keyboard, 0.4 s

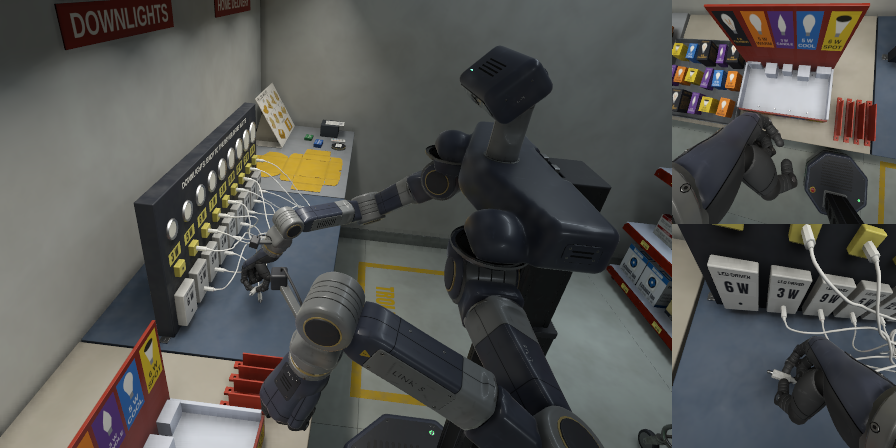R -166 787 924, 9 92 -39, -82 29 49, 0, tips 17 36 105, 19 56 107, 7 45 62, -10 43 56, -22 42 51. L -6 549 420, 32 82 48, 73 -53 42, 11, tips 18 -29 106, 18 -66 107, 6 -44 74, -10 -40 66, -21 -39 60. Base. Camera 850, 4 50 86, 100 -8 0

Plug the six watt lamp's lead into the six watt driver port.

R> a20 f3 s18 k4 e16 l1
